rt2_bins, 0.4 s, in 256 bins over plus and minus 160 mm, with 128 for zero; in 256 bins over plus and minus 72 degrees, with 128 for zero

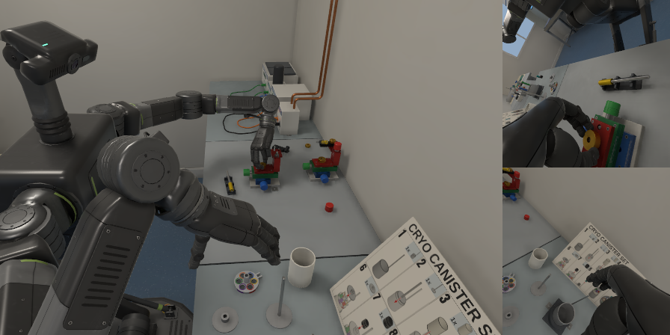R 382 -306 358, 0 0 -100, 98 20 0, 96, tips 15 -12 123, 21 106 124, 4 106 125, -13 107 122, -28 104 102. L 511 351 84, 21 -15 -97, 58 81 0, 23, tips 16 -29 124, 23 -68 125, 6 -67 125, -10 -41 57, -22 -41 52. Base. Camera 382 -626 746, 7 82 -57, 100 -8 2

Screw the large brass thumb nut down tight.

0 129 127 128 128 128 128 0 128 128 128 128 128 128 128 128 128 128 128 128 128 128 128 129 127 129 128 128 96 179 128 135 129 128 123 129 128 122 129 128 128 128 128 129 129 128 128 128
